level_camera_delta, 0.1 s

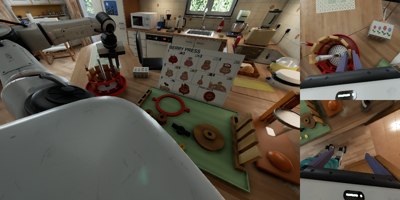R 369 123 -181, 0 100 0, 53 0 -85, 128. L -215 309 600, -14 93 34, 92 0 39, 19. Base. Head 58 44. Camera 470, 0 69 72, 100 0 0

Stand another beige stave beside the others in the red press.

R500500500 L500490500500500500500 B500500500 E499500
